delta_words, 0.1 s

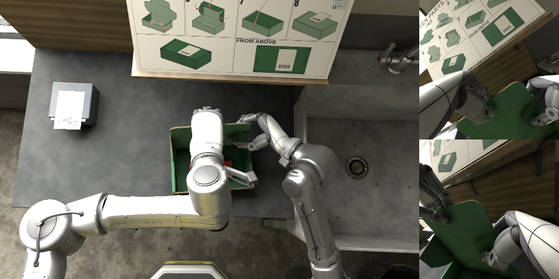R 73 928 206, -82 57 -6, -7 -1 100, 9, tips 16 32 132, 24 58 135, 7 58 134, -12 58 131. L 10 828 203, -1 97 26, 6 26 -96, 0, tips 17 -42 133, 25 -55 135, 6 -56 134, -11 -56 131. Base. Camera 1079, 1 98 20, 100 -1 0

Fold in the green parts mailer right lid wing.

R right 1 tipaway 0 close 9t500522493i497480492m499486495r500493497 L right 1 down 6 away 1 tipaway 0t493478492i497513494m500507496r500505498 B500500500
